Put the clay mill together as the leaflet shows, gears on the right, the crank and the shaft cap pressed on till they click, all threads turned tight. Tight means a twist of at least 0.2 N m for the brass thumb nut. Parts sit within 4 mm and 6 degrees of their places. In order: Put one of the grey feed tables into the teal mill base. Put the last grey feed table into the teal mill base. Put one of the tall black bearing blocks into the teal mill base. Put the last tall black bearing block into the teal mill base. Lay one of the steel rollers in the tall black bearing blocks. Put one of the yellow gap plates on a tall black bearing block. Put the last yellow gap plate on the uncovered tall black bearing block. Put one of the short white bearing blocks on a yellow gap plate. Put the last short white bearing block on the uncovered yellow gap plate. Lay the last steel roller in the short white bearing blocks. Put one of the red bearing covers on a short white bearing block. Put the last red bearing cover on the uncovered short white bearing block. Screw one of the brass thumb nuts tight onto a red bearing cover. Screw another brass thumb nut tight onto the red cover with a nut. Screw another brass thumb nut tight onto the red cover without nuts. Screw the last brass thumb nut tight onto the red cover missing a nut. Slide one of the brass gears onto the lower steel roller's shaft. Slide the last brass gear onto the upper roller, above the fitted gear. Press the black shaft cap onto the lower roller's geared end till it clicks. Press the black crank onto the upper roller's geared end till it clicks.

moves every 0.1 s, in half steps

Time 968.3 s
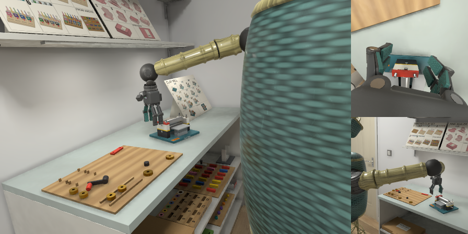C514 R468573528500600500452500588087e584487520

R441514455500538500500e440500486
R439514455500538500500e438498483
R437512454500536500500e437498481
R439512455500536500500e435504481
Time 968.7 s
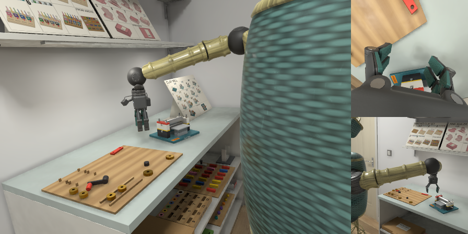C514 R455576519500600500479500598089e571487516

R439514455500536500500e437506479
R438514457502536500500e438506477
R438512457502538500503
R439512455500538502500
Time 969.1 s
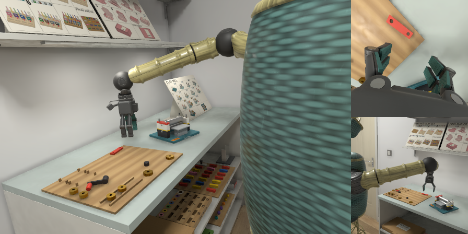C514 R442579509500600500507500600089e556488511

R443514456500536502500
R446516460500532500500e445508473
R454520467500528500500e452514476
R472530479500518500500e470520487
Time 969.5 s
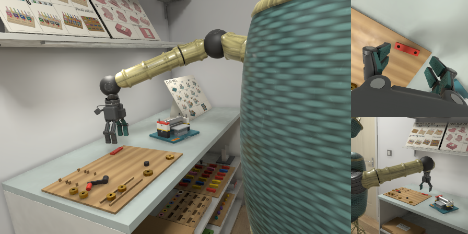C514 R430583501500600500531500595092e544490505

R488532491
R497518497500502502500
hold
hold
